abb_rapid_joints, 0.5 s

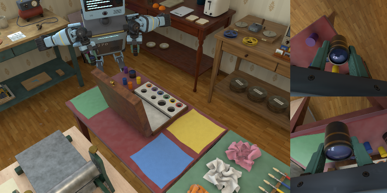R joints 145 50 -81 124 98 -90 51, 467 -170 167, 32 15 -94, -42 91 1, 48. L joints 149 39 -88 110 113 -99 53, 458 160 164, 0 -1 -100, 33 94 -1, 35. Torso joints 263. Base. Camera 2005 -201 1126, -71 19 -67, 30 95 -4
T_ROB_R: MoveAbsJ [145.3,49.7,-80.8,123.5,98.4,-89.5,51.4], vmax, fine, tool0;
T_ROB_R: g_MoveTo 47.5;
T_ROB_L: MoveAbsJ [149.2,39.3,-87.9,109.6,113.0,-99.0,53.0], vmax, fine, tool0;
T_ROB_L: g_MoveTo 35.3;
Set_torso [263.0];
Set_base [0.0,0.0,0.0];

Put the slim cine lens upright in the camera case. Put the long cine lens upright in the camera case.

T_ROB_R: MoveAbsJ [145.4,49.7,-80.7,123.5,98.5,-89.6,51.4], vmax, fine, tool0;
T_ROB_R: g_MoveTo 40.6;
T_ROB_L: MoveAbsJ [149.2,39.3,-87.8,109.6,113.0,-99.0,53.1], vmax, fine, tool0;
T_ROB_L: g_MoveTo 28.4;
Set_base [-3.4,76.2,-5.6];
